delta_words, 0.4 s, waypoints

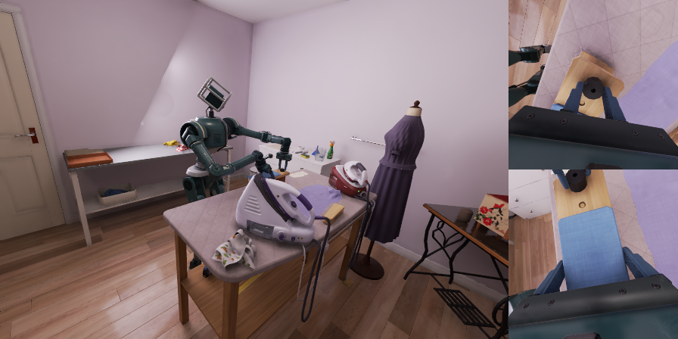R 141 545 1427, 44 80 42, 68 1 -74, 100. L 259 521 1537, 0 100 0, 87 0 -49, 36. Base. Camera 1536, 3 34 94, 100 -8 0

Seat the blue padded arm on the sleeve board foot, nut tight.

R left 1 up 2 tipaway 0 close 10 L left 1 near 1 cw 52 close 35 B500500500
